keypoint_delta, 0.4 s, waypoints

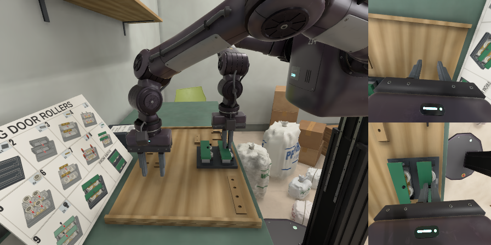R 145 334 616, 0 100 0, 100 0 -2, 7. L -98 318 446, 0 100 -1, -100 0 6, 40. Base. Camera 1221, -1 36 93, 100 4 0

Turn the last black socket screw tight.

R500501500515499514485499482 L500500500500500500500500500
